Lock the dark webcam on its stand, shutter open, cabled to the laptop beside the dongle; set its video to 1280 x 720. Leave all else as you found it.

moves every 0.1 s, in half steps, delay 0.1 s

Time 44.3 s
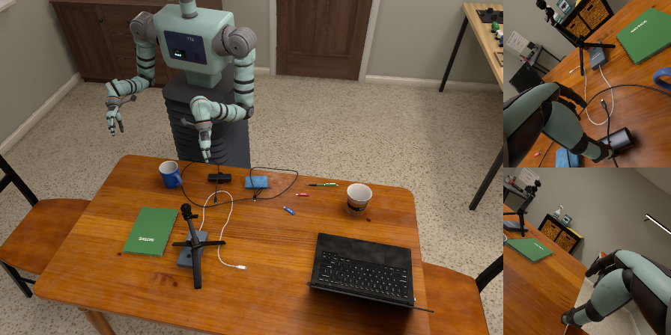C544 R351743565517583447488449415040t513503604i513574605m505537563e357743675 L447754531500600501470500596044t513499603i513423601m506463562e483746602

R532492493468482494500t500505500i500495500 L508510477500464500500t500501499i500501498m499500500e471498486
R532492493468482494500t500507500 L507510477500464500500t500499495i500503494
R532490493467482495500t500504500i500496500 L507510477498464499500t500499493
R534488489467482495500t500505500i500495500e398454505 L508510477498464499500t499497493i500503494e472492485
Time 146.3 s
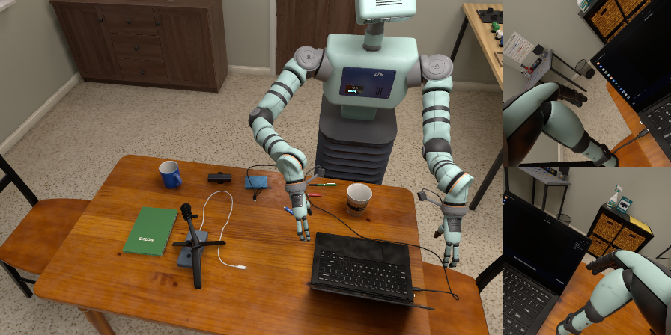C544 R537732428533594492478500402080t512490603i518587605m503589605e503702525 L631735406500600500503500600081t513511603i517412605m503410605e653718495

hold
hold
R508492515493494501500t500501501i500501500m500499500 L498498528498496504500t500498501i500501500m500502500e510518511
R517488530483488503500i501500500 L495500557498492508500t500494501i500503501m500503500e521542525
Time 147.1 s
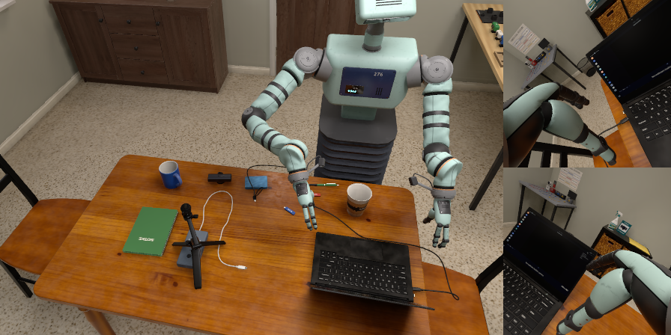C544 R543729438531592477493478403080t512491604i518587605m503587605e495708535 L628736427490599497493503600074t513505604i517420607m503417605e661734506

R528486549473478505500 L490506601501486516500t500492500i501504498m500505500e525544551
R528484549473478505500t500502500i500498500m500498500 L490506601502486514500t500492499m500505500e523540550
R528484549473478505500t500503501i500496501 L487506602502488514500t500493499i500491497m500505500e523536550
R527484546471480504500t500508502i500494501m500496500 L488504600502488514500t500497499m500505500e516534552
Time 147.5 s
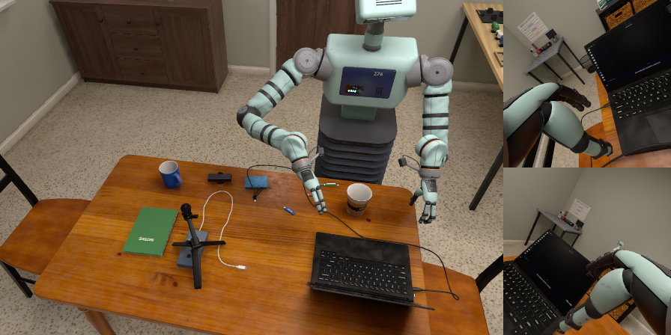C544 R550725449532586461512456411077t513495605i518583606m503585605e490712544 L624738452478597494481502598061t513495605i518418605m503424605e666743518

R526484548471480504500t500503500i500499500m500499500 L490504592500488513500t500496500m500505500e508530553
R528486549473478505500t500506501i500497501m500498501 L492504578501490512500t500496500i500497500m500505500e511522543
R528486549473478505500t500498499i500502499m500499500 L496502547501494507500m500505500e508510521
R527486546471478504500t500502500i500497500m500496500 L499500515i500506501m500501500e500502504
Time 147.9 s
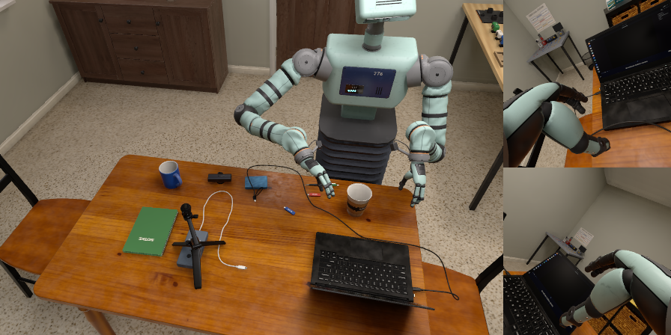C544 R555722459536578449527439426070t513499605i518581606m503582605e487716553 L622738465472596492475501597057t513491604i518413605m503430605e669748527

R528486544471478504500t500498499i500501499m500499500 Lt500492500i500511502m500501500e496498498
R527486546473480505500t500501500i500501500m500499500 Lt499499500i500505500m500502500
R526486548473480505500t500507501i500496501m500497500 Li500506499
R528484549471478504500t500500499i500499500m501500500 Li500509499
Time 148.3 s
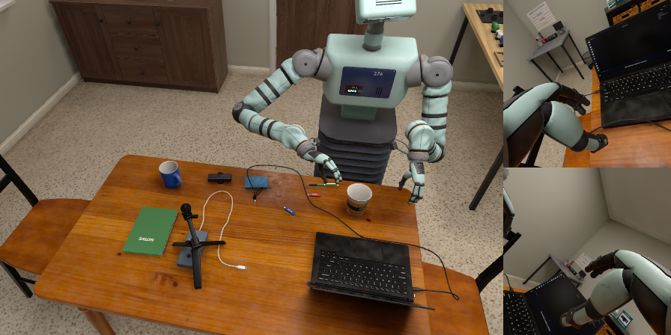C544 R560720468541569440539428443067t513500605i518581606m503580605e485718561 L622739465472596492475500597049t513488604i518422606m504431605e669748528

R529484547471478504500t500503500i500498500m500499500 Lt500501500i500502500
R527486546473478505500t500496499i500502499m500498500 Lt501492500i500502501m500503500
R527486546473478505500t500499500m500499500 Lt500501500i500503500m500500501
R525486545471478504500t500505500i500498500m500498500 Li500503500m500499500
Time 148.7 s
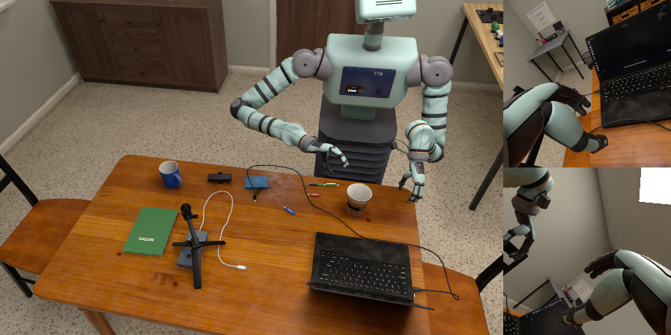C544 R566716478549557434549419467066t513500605i518580606m503579605e483717566 L622739465472596492475500597043t513486605i518427606m504433605e669748528

R525486545471480506500t500501500i500499500m500498500 Li500503500
R527486546472480507500i500499500m500499500 Lt500502500i500503500
R527486546473478505500t500506500i500495500m500497500
R528484544473478505500t500502500i500496500m500496500
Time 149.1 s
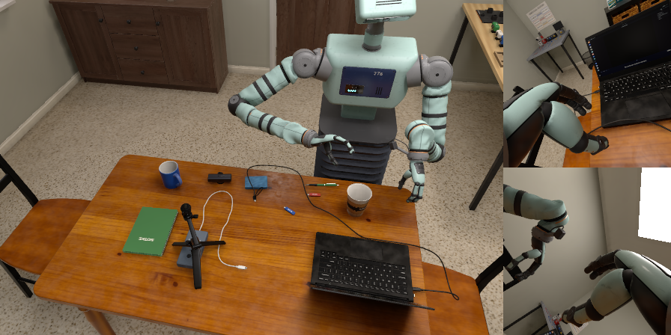C544 R572713487557545431556417493061t513503605i518577606m504577605e481714568 L622739465472596492475500597046t513490605i518431606m504431605e669748528

R528484544473478505500t500499500i500499500m500499500
R526486543471478506500t500503500i500498500m500498500
R526486543471478506500t500500499i500499500m500498500
R526486543473478505500m500499500
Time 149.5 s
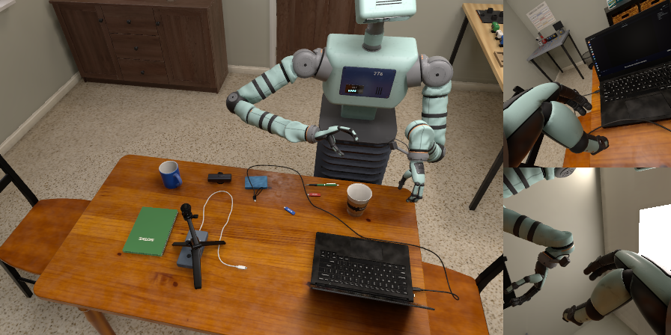C544 R579710498568531433558422523055t513506605i518574606m504573605e479712567 L622739465472596492475500597046t513490605i518432606m504431605e669748528

R525486541476480504500t500507500i500494500m500496500
R521488534480484506500t500501500i500500499m500499500
R512492521488490503500t500508500i500496500m500497500
Rt500498500i500501500m499500500
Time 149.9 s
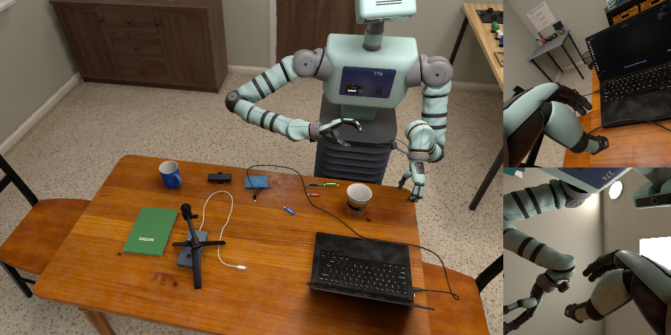C544 R582708504573524436557427538047t513511605i518571605m504571605e479710566 L622739465472596492475500597046t513490605i518432606m504431605e669748528

Rm500501500
R502496501t500496500i500501500m500501500
hold
hold
